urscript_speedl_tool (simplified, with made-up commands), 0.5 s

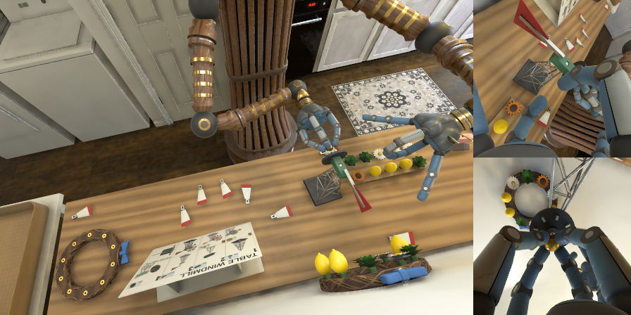R 273 711 408, 28 3 -96, 84 -49 23, 19, tips 0 -20 178, 20 0 178, 0 19 178, -19 0 178. L 413 643 320, -74 64 -20, -62 -77 -18, 30, tips 0 24 163, 146 0 158, 0 -25 163, -146 0 157. Base. Camera 1754, -8 88 46, 100 9 0

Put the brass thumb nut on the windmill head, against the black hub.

right: speedl(in_tool([0.002, -0.004, 0.003, 0.01, -0.01, 0.01]), a=5)
right: rq_move(249)
right: set_thumb([0.000, 0.000, 0.000])
right: set_index([0.000, 0.000, 0.000])
right: set_middle([0.000, 0.000, 0.000])
right: set_ring([0.000, 0.000, 0.000])
left: speedl(in_tool([0.000, 0.000, 0.000, 0.00, 0.00, 0.00]), a=5)
left: rq_move(216)
left: set_thumb([0.000, 0.000, 0.000])
left: set_index([0.000, 0.000, 0.000])
left: set_middle([0.000, 0.000, 0.000])
left: set_ring([0.000, 0.000, 0.000])
set_base([0.000, 0.000, 0.000])
